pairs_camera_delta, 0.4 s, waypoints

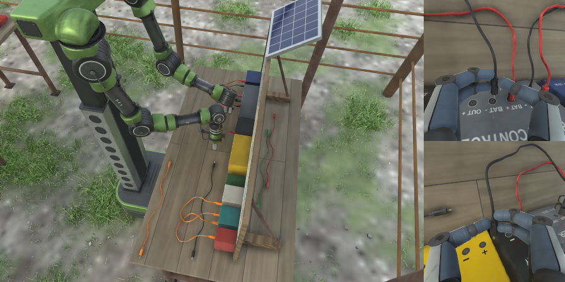R 29 -5 1577, 9 22 97, 19 -96 20, 6, tips 0 -14 127, 12 8 130, -12 10 131. L 102 -184 1729, 2 42 91, 24 -88 40, 6, tips 0 13 127, 12 -9 130, -12 -11 130. Base. Camera 2248, 0 -56 -83

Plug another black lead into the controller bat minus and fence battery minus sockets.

R: position x=+4 y=+0 z=+0 rotation rx=+0.1 ry=-1.9 rz=-3.7 grip=-6 thumb thumb_x=+0 thumb_y=+7 thumb_z=-3 index index_x=+0 index_y=-7 index_z=-4 middle middle_x=+0 middle_y=-8 middle_z=-5 | L: position x=+7 y=+10 z=+11 rotation rx=-0.1 ry=+0.2 rz=+0.2 grip=-6 thumb thumb_x=+0 thumb_y=-7 thumb_z=-4 index index_x=+0 index_y=+6 index_z=-3 middle middle_x=+0 middle_y=+8 middle_z=-4 | base forward=+0 left=+0 turn_left=+0.0
